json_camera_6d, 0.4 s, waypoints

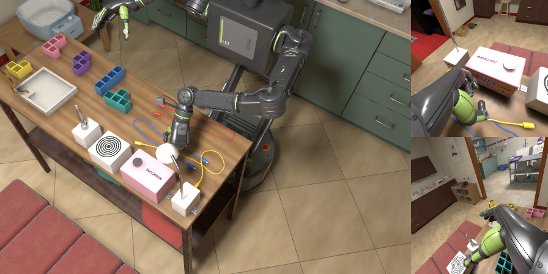R -321 -352 1255, -27 96 6, -96 -27 10, 96, tips 15 -12 123, 21 106 124, 4 106 125, -13 107 122, -28 104 102. L -150 37 1391, -50 46 73, -19 -89 42, 16, tips 17 -25 106, 17 -69 108, 6 -43 74, -10 -41 66, -21 -39 60. Base. Camera 1277, 3 -56 -83
{"right": {"position": [-0.321, -0.352, 1.255], "rotation": [-0.115, 0.025, -0.993, -0.956, -0.274, 0.104], "gripper": 0.096, "thumb": [0.015, -0.012, 0.123], "index": [0.021, 0.106, 0.124], "middle": [0.004, 0.106, 0.125], "ring": [-0.013, 0.107, 0.122], "little": [-0.028, 0.104, 0.102]}, "left": {"position": [-0.150, 0.037, 1.391], "rotation": [-0.844, -0.076, -0.532, -0.188, -0.886, 0.424], "gripper": 0.016, "thumb": [0.017, -0.025, 0.106], "index": [0.017, -0.069, 0.108], "middle": [0.006, -0.043, 0.074], "ring": [-0.010, -0.041, 0.066], "little": [-0.021, -0.039, 0.060]}, "base": [0.000, 0.000, 0.000]}

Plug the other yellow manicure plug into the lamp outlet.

{"right": {"position": [-0.320, -0.352, 1.255], "rotation": [-0.113, 0.025, -0.993, -0.956, -0.275, 0.102], "gripper": 0.096, "thumb": [0.015, -0.012, 0.123], "index": [0.021, 0.106, 0.124], "middle": [0.004, 0.106, 0.125], "ring": [-0.013, 0.107, 0.122], "little": [-0.028, 0.104, 0.102]}, "left": {"position": [-0.223, 0.000, 1.460], "rotation": [-0.864, -0.370, -0.342, 0.174, -0.856, 0.486], "gripper": 0.016, "thumb": [0.017, -0.025, 0.107], "index": [0.017, -0.069, 0.108], "middle": [0.006, -0.043, 0.074], "ring": [-0.010, -0.041, 0.065], "little": [-0.021, -0.039, 0.060]}, "base": [0.000, 0.000, 0.000]}
